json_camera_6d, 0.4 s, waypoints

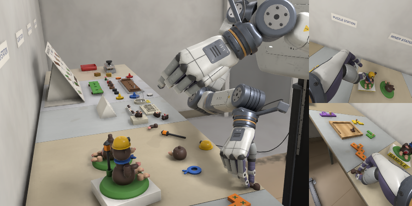R 243 201 822, 23 97 12, -68 25 -69, 1, tips 15 36 124, 16 59 125, 6 44 71, -10 40 63, -21 40 56. L 30 -43 646, -53 47 70, 68 -25 69, 11, tips 15 -28 125, 15 -66 125, 6 -44 74, -10 -40 66, -22 -39 59. Base. Camera 470, -4 -95 -31
{"right": {"position": [0.243, 0.201, 0.822], "rotation": [0.698, -0.075, -0.712, -0.679, 0.248, -0.691], "gripper": 0.001, "thumb": [0.015, 0.036, 0.124], "index": [0.016, 0.059, 0.125], "middle": [0.006, 0.044, 0.071], "ring": [-0.010, 0.040, 0.063], "little": [-0.021, 0.040, 0.056]}, "left": {"position": [0.030, -0.043, 0.646], "rotation": [-0.501, -0.845, 0.186, 0.682, -0.253, 0.686], "gripper": 0.011, "thumb": [0.015, -0.028, 0.125], "index": [0.015, -0.066, 0.125], "middle": [0.006, -0.044, 0.074], "ring": [-0.010, -0.040, 0.066], "little": [-0.022, -0.039, 0.059]}, "base": [0.000, 0.000, 0.000]}

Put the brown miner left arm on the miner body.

{"right": {"position": [0.243, 0.181, 0.816], "rotation": [0.698, -0.075, -0.712, -0.679, 0.248, -0.691], "gripper": 0.000, "thumb": [0.015, 0.040, 0.123], "index": [0.016, 0.055, 0.124], "middle": [0.006, 0.044, 0.068], "ring": [-0.010, 0.041, 0.061], "little": [-0.021, 0.041, 0.054]}, "left": {"position": [0.030, -0.043, 0.646], "rotation": [-0.501, -0.845, 0.186, 0.682, -0.253, 0.686], "gripper": 0.011, "thumb": [0.015, -0.029, 0.125], "index": [0.015, -0.065, 0.125], "middle": [0.006, -0.043, 0.074], "ring": [-0.010, -0.040, 0.066], "little": [-0.021, -0.039, 0.059]}, "base": [0.000, 0.000, 0.000]}
